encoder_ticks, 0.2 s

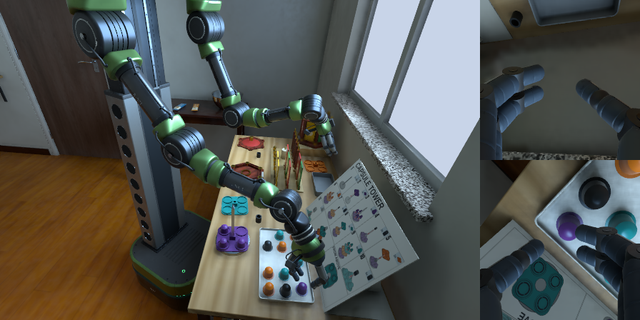R joints -3 34 49 -19 -38 -155, 760 -210 69, 14 -3 -99, -97 21 -14, 31, tips 0 -24 145, 12 23 147, -12 23 147. L joints 2 19 95 -44 -90 -80, 667 324 213, 49 9 -86, -17 99 0, 31, tips 0 24 146, 12 -23 147, -12 -23 147. Torso joints 644. Base. Camera 809 -675 722, -44 73 -53, 85 53 3
2011,2439,2607,1835,1618,287,31,0,-24,145,12,23,147,-12,23,147,2067,2263,3129,1549,1023,1135,31,0,24,146,12,-23,147,-12,-23,147,644,0,0,2048

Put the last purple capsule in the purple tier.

2012,2437,2611,1836,1617,287,30,0,-25,145,12,23,146,-12,24,147,2067,2263,3129,1549,1023,1135,31,0,25,146,12,-24,147,-12,-24,147,644,0,0,2048
